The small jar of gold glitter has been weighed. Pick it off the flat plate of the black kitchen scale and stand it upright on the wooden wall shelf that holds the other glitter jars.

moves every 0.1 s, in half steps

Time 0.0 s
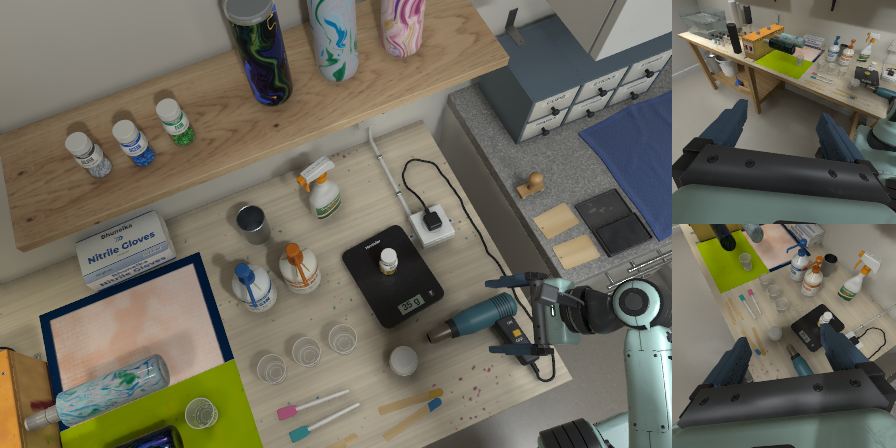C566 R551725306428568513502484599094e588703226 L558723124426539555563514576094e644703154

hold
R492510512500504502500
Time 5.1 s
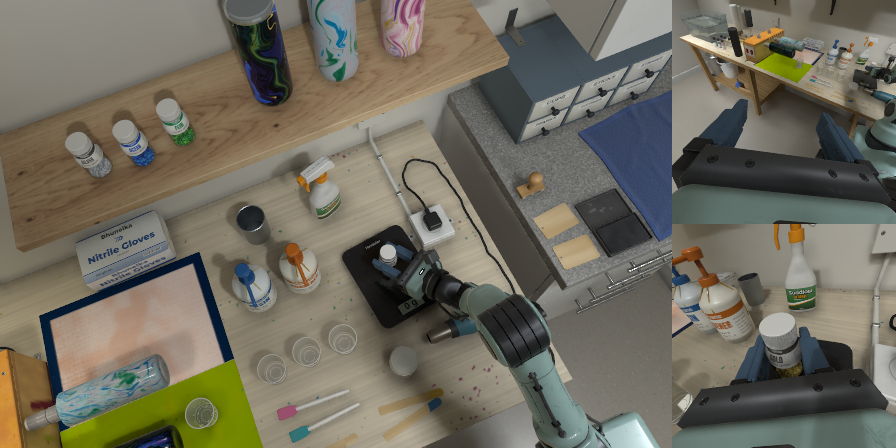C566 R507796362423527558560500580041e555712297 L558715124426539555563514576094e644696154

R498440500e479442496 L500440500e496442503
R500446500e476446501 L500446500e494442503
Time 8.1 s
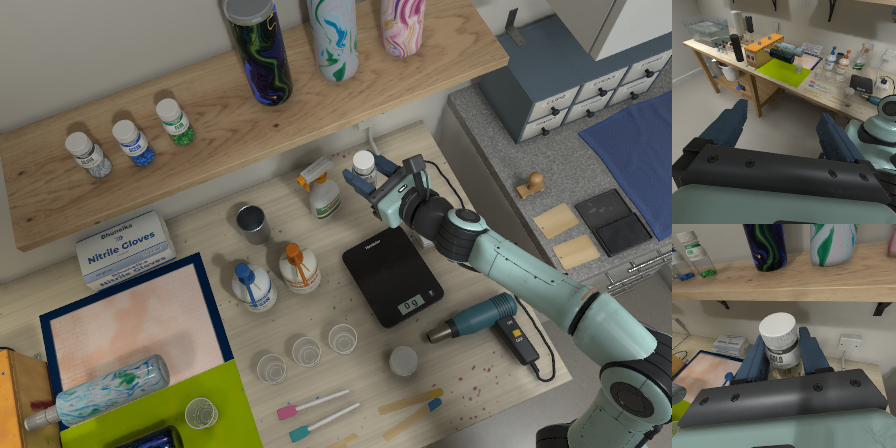C566 R497706370434527570573499569041e589681276 L558704124426538555563514576094e643683155

R490456510
R489454508500504500500
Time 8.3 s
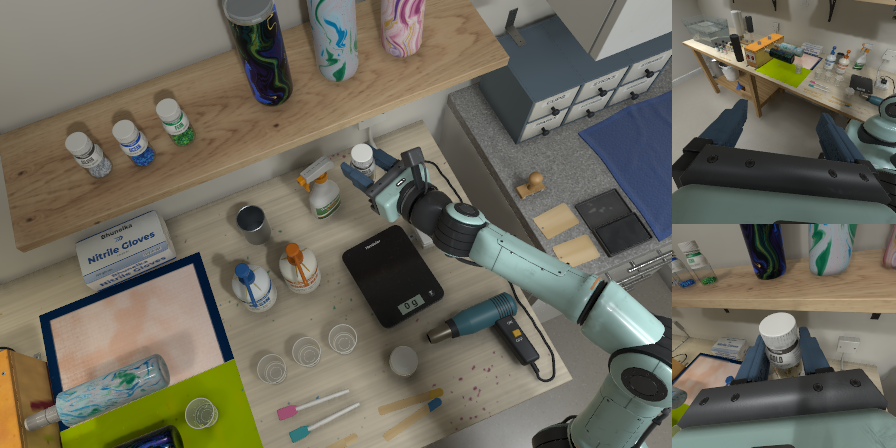C566 R497703371435528571574499568041e592683281 L558704124426538555563514576094e643683155

R486440511500504500500
R474416521500506500500
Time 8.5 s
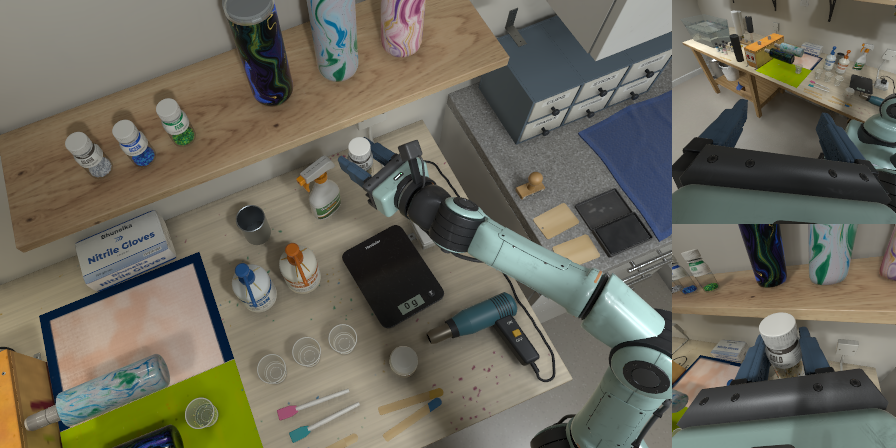C566 R496699371436528571574499567041e592684283 L558704124426538555563514576094e643683155

R464406536500506500500
R456418543500506500500
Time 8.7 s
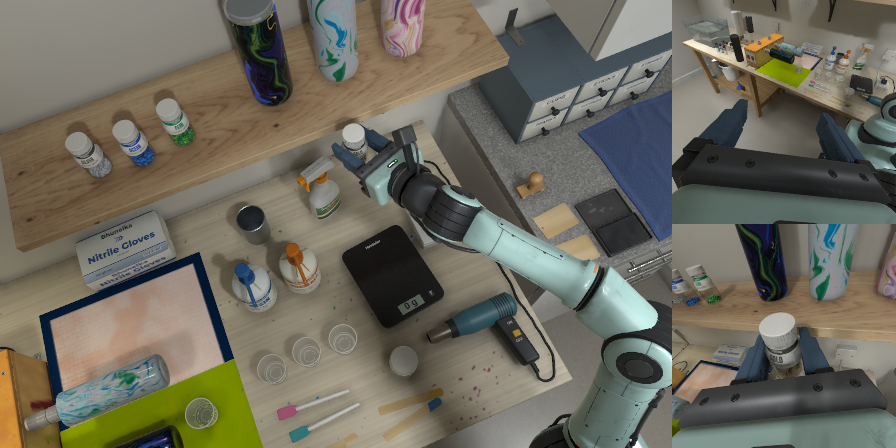C566 R494692373437528573575499566041e589685287 L558704124426538555563514576094e643683155

R453438550
R451454550500504502500
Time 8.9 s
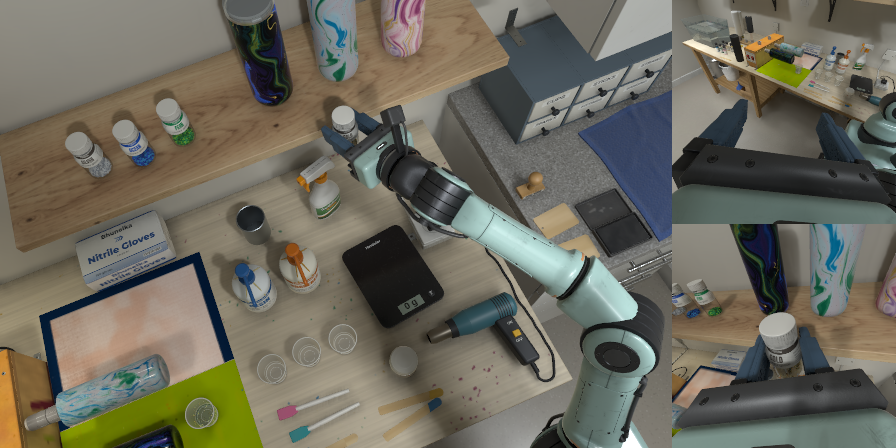C566 R491686377438528573576500564041e583687290 L558704124426538555563514576094e643683155

R453470550
R455486550
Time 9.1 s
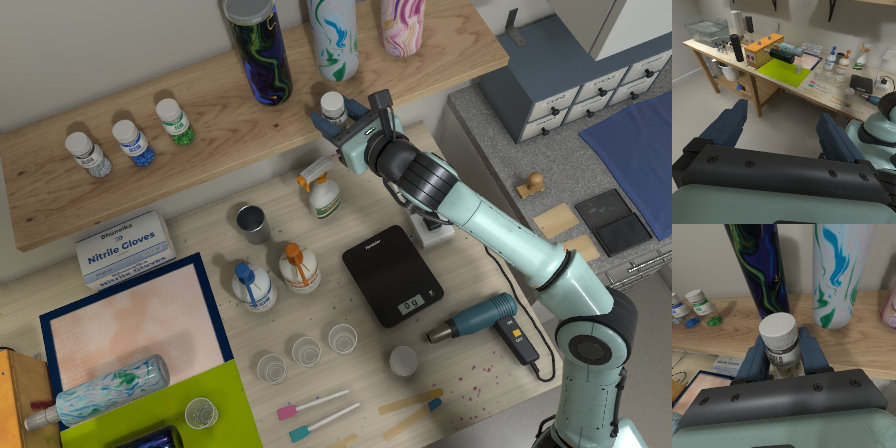C566 R486682383439528574577500564041e576689293 L558704124426538555563514576094e643683155

R455498552
R456508554
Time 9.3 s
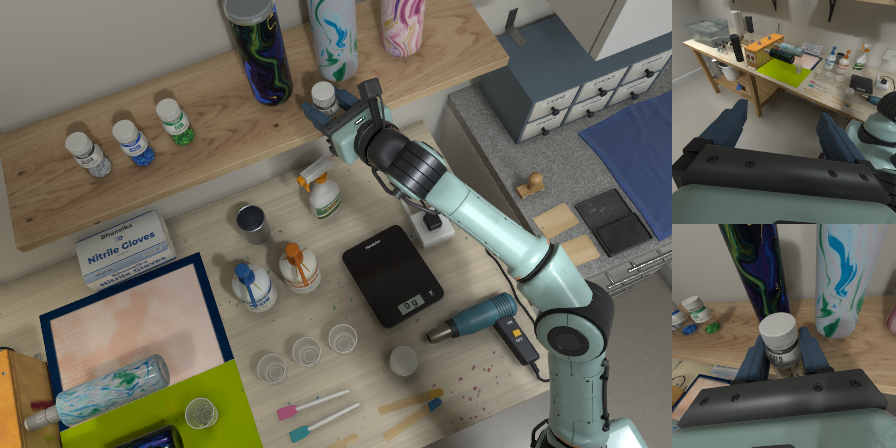C566 R483681387439528574577500563041e570692297 L558704124426538555563514576094e643683155

R453514550502500500500
R459514543
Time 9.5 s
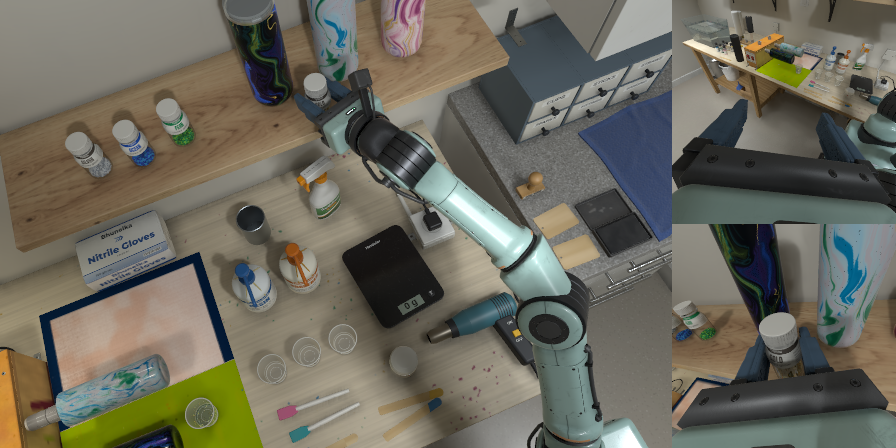C566 R479682392439528574577500563041e565697302 L558704124426538555563514576094e643683155

R467512531
R481508518
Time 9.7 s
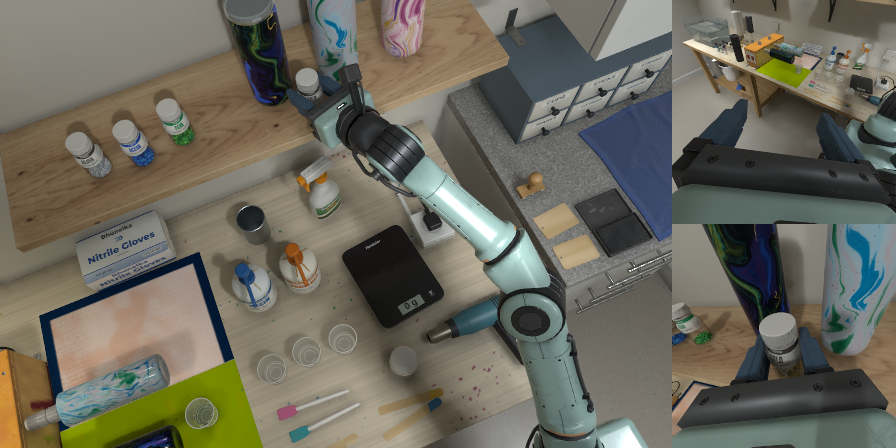C566 R476684395439528574577500563041e560702305 L558704124426538555563514576094e643683155

hold
hold
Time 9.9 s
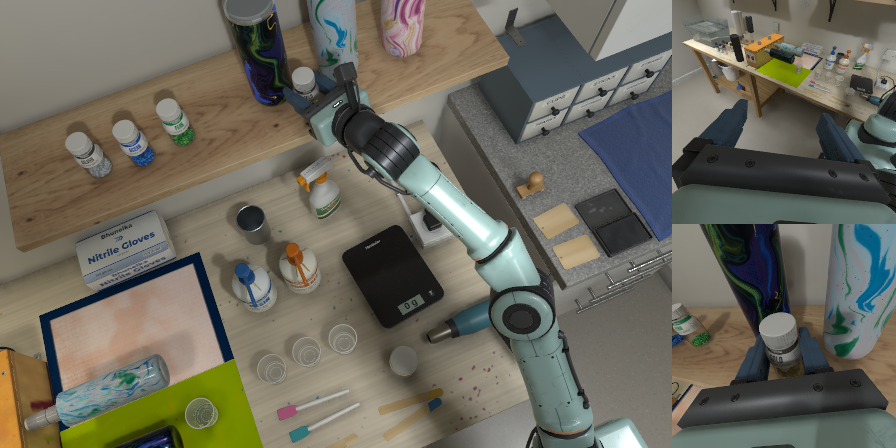C566 R475684396439528574577499563041e558703306 L558704124426538555563514576094e643683155

hold
hold
R498500498
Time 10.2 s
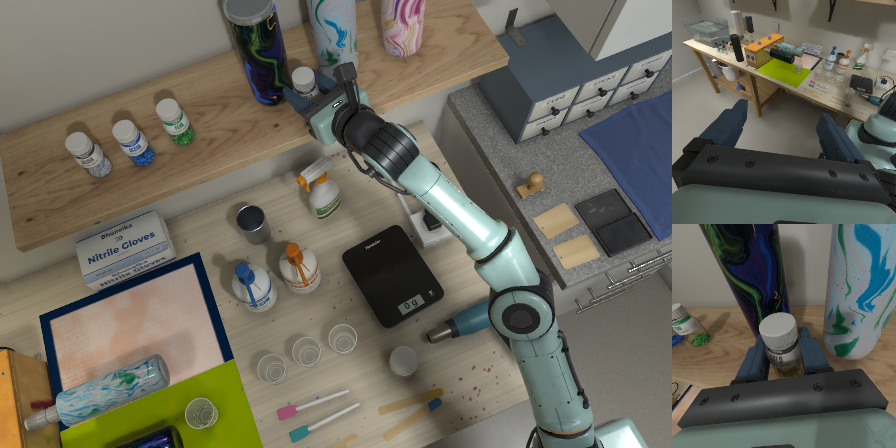C566 R475684396439527575577499563041e558703306 L558704124426538555563514576094e643683155

R498504498
R500508498
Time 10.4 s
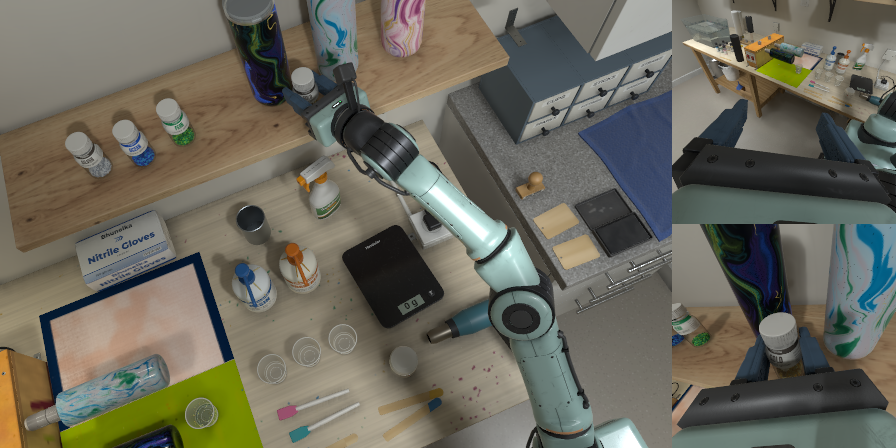C566 R475684396439528574577500563041e558703306 L558704124426538555563514576094e643683155

R500510500
R500510500
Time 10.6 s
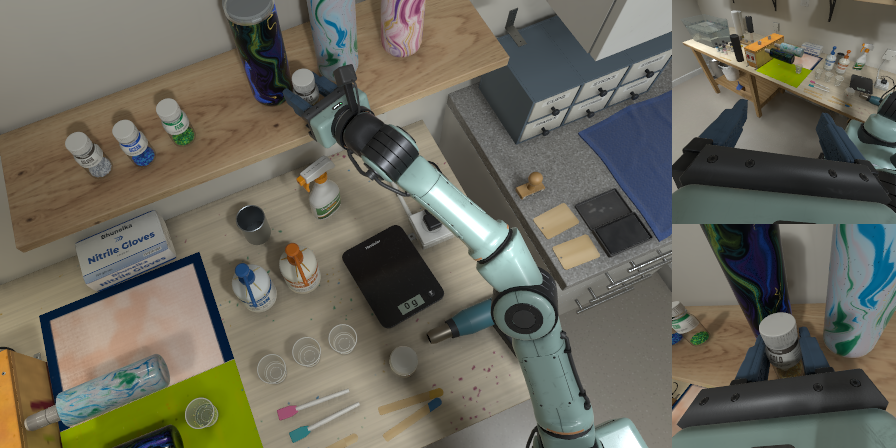C566 R475685396439527575577499563041e559703306 L558704124426538555563514576094e643683155

R500510500
R500512500
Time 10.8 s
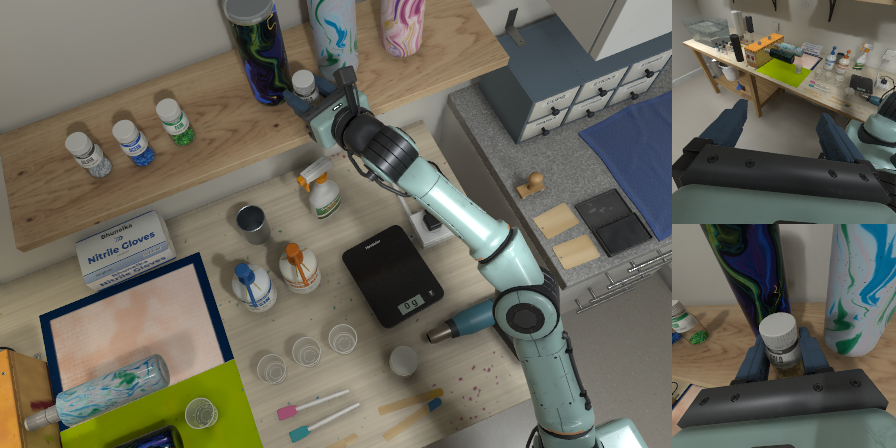C566 R475686396439527575577500563041e560703306 L558704124426538555563514576094e643683155

R500512500
R500514500
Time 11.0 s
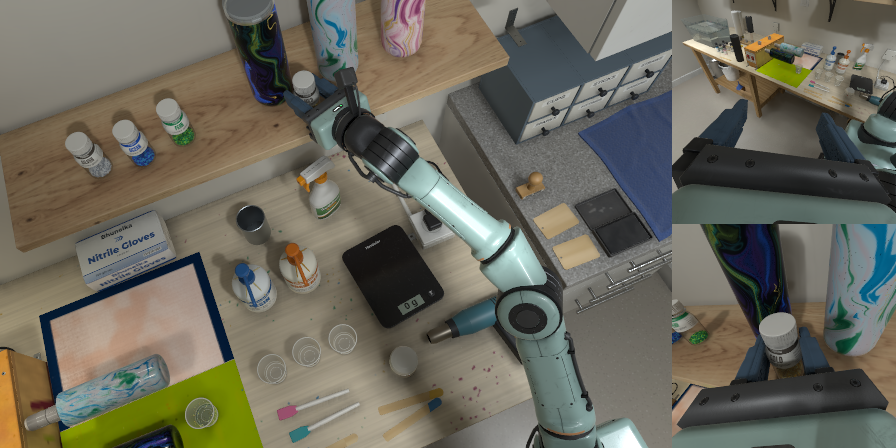C566 R475686396439527575577500563041e560702306 L558704124426538555563514576094e643683155

R500500500
hold
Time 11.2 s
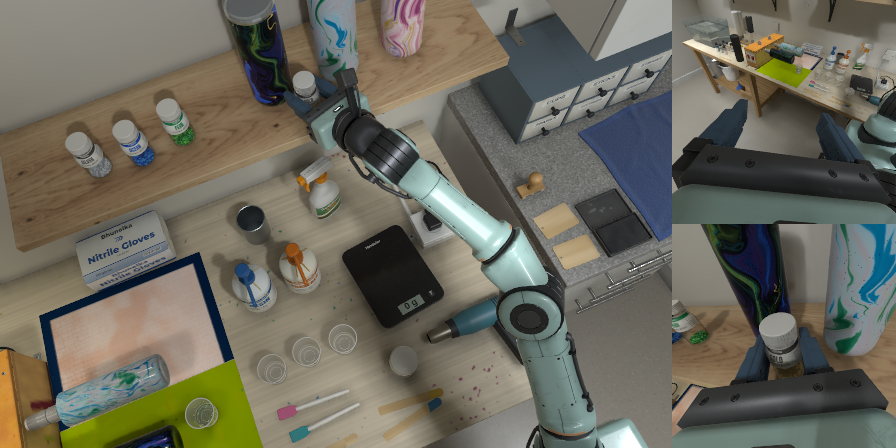C566 R475686396439526575577500563041e561702306 L558704124426538555563514576094e643683155

hold
hold
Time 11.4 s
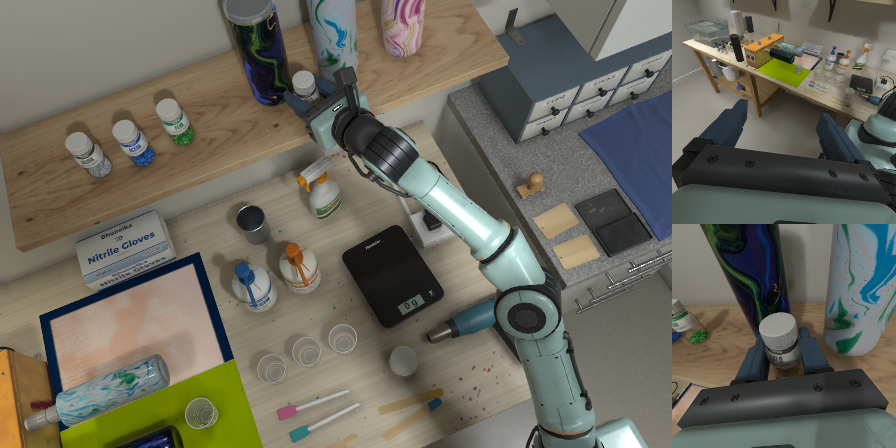C566 R475686396439527574577500563041e560702306 L558704124426538555563514576094e643683155

hold
hold
R500500500500500500519
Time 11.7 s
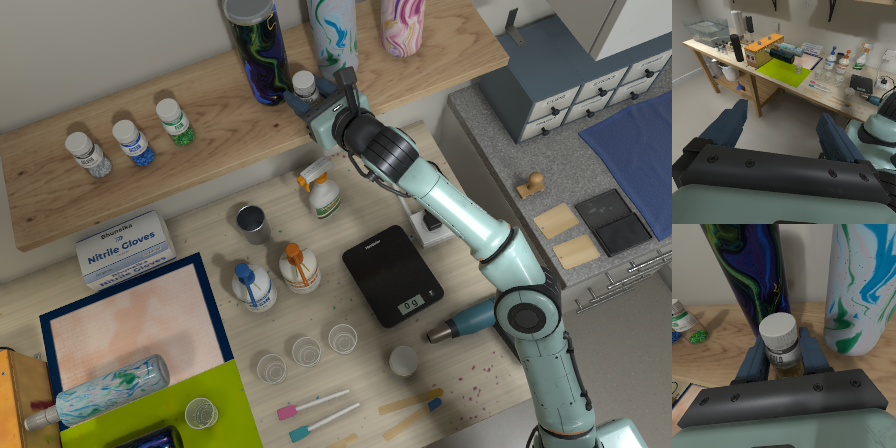C566 R475686396439527574577500563041e560703306 L558704124426538555563514576094e643683155

hold
hold
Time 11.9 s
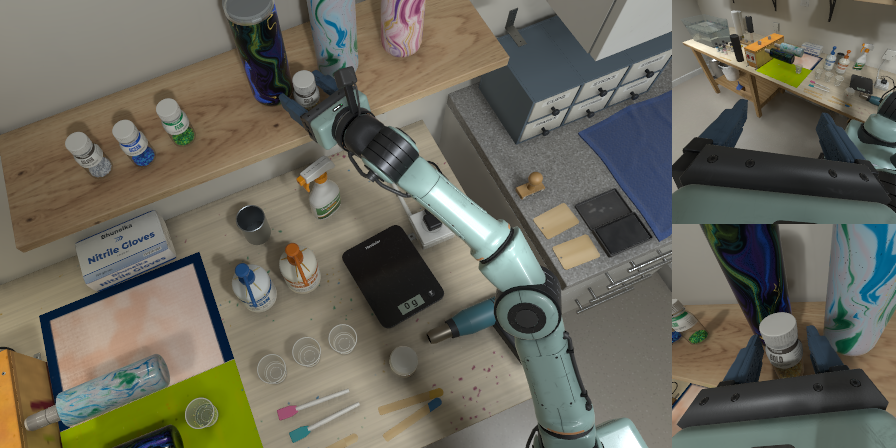C566 R475686396439528574577500563060e560702306 L558704124426538555563514576094e643683155

hold
R502498498
R513496485
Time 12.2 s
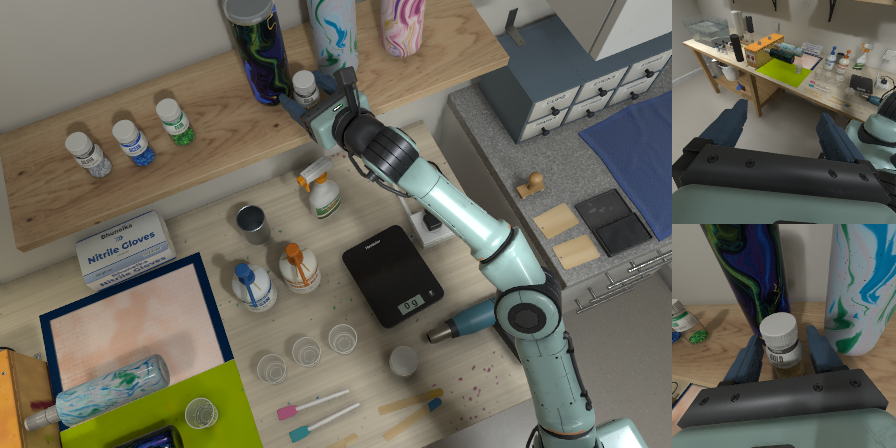C566 R475686396439528574577500563060e560702306 L558704124426538555563514576094e643683155

R526492468
R540490453
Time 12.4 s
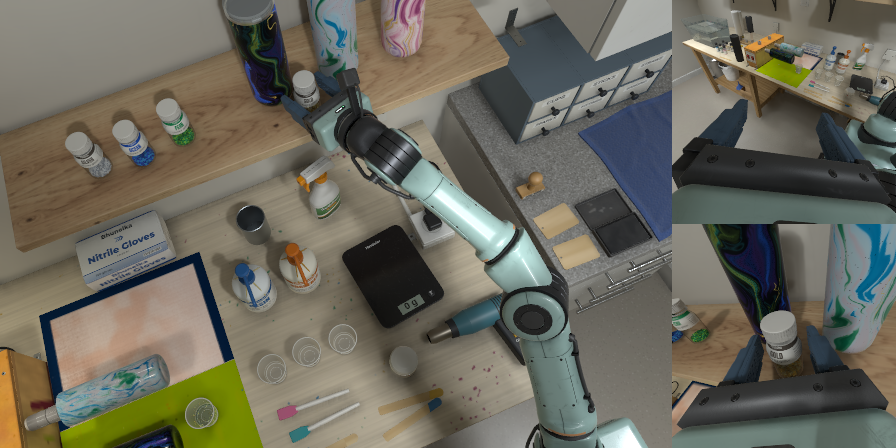C566 R476686394439527575577500563060e563700304 L558704124426539555563514576094e643683155

R544492444
R546496442498500498520e567448446
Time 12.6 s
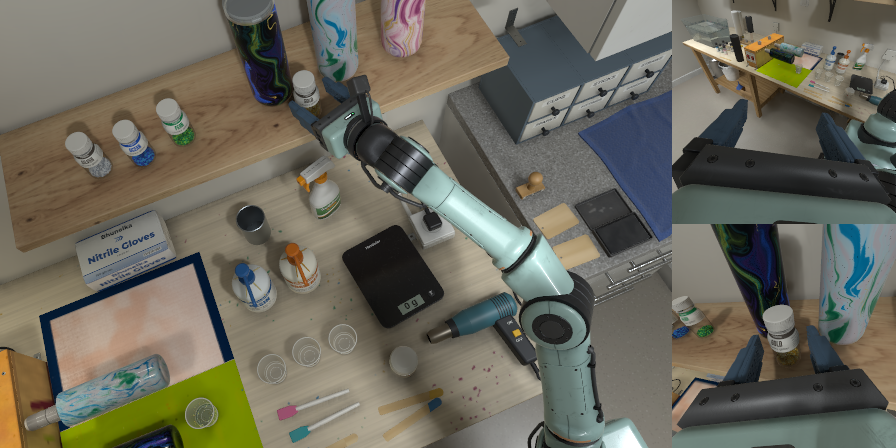C566 R480684389439527574577500563060e569694299 L558704124426538555563514576094e643683155

R548500442e575460457
R553500439e588474470
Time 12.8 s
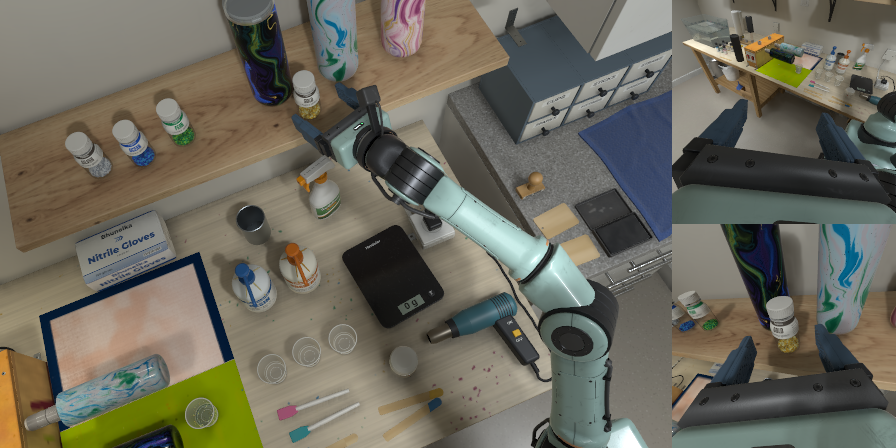C566 R484685384439528574577500563080e574690295 L558704124426538555563514576094e643683155

R558496433500500500514e593480474
R557492436
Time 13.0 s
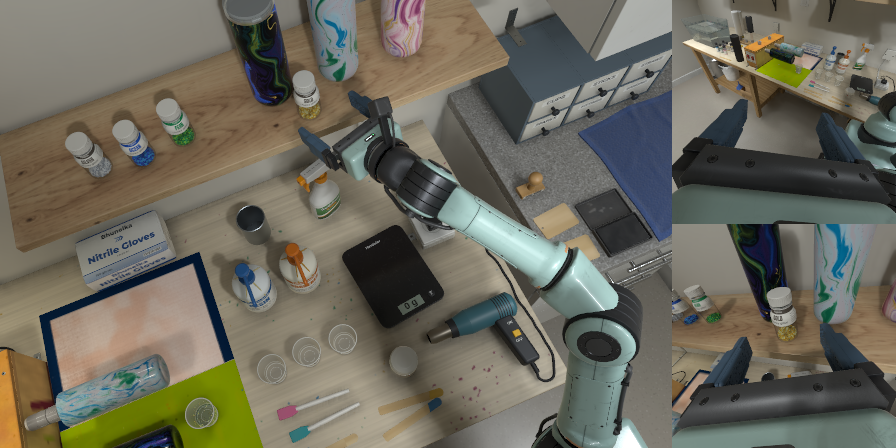C566 R488685379439528574577500563094e582688293 L558704124426539555563514576094e643683155

R550492445
R534494465
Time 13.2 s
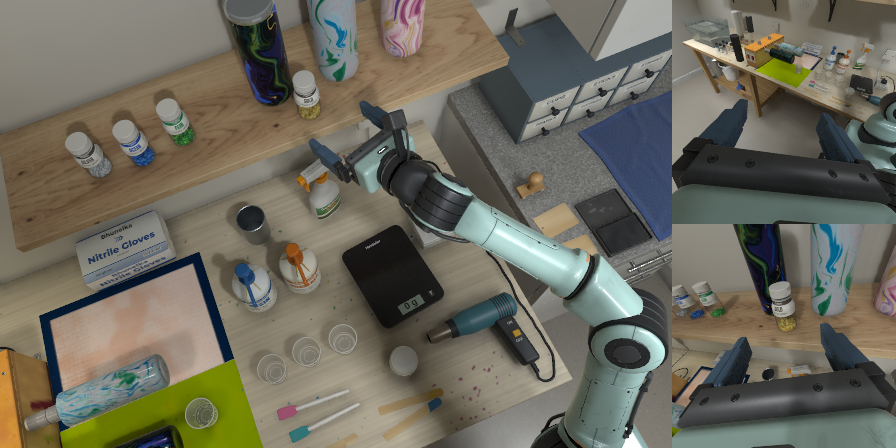C566 R492684374439528574577500564094e588687291 L558704124426538555563514576094e643683155

hold
hold
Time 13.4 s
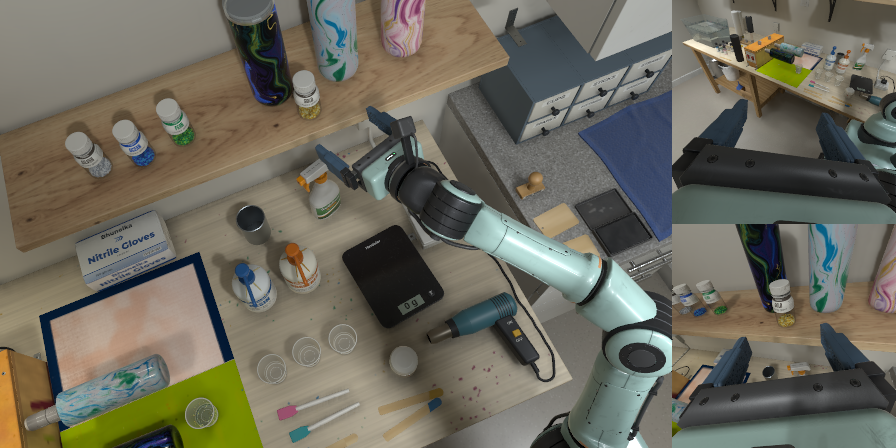C566 R494684372439528574577500564094e591687290 L558704124426538555563514576094e643683155

hold
hold
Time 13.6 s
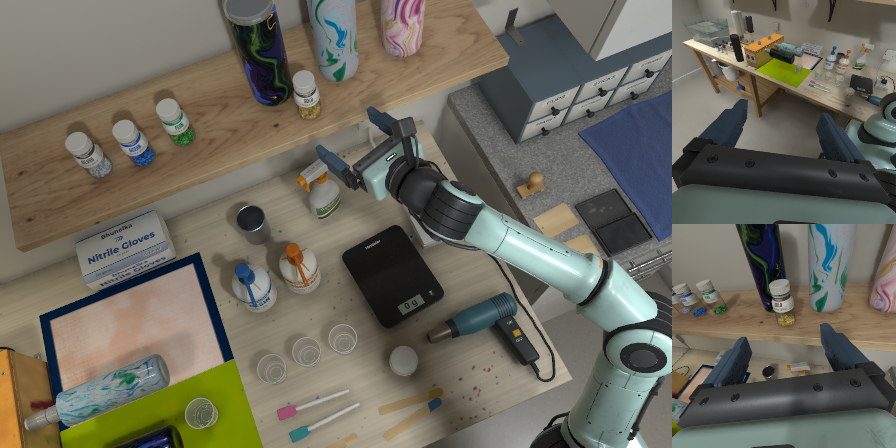C566 R494684372439528574577500564094e591687290 L558704124426538555563514576094e643683155

hold
hold
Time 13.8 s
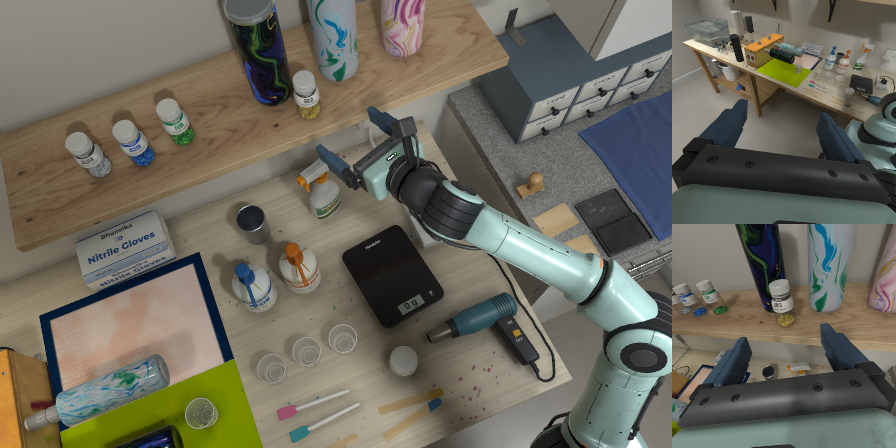C566 R494684372439528574577500563094e591687290 L558704124426538555563514576094e643683155

hold
hold
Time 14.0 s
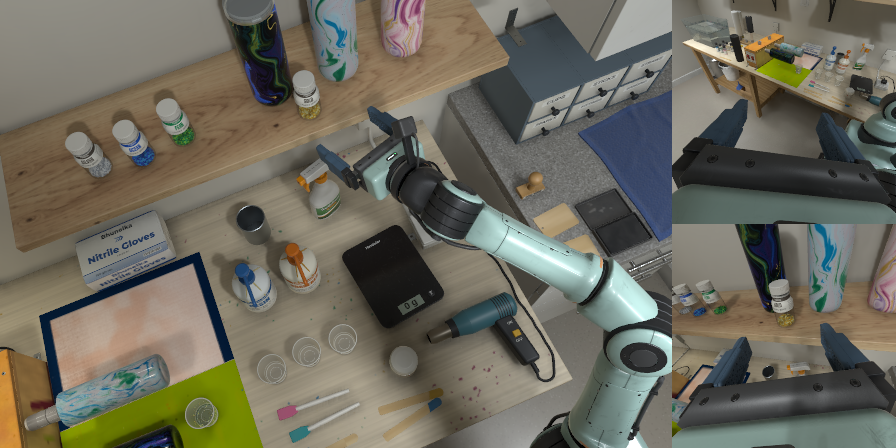C566 R494684372439528574577500563094e591687290 L558704124426538555563514576094e643683155

hold
hold
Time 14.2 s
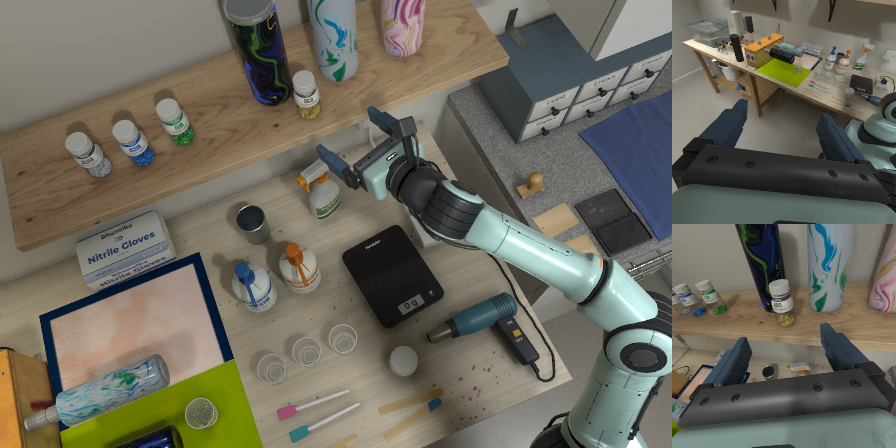C566 R494684372439528574577500563094e591687290 L558704124426538555563514576094e643683155

done
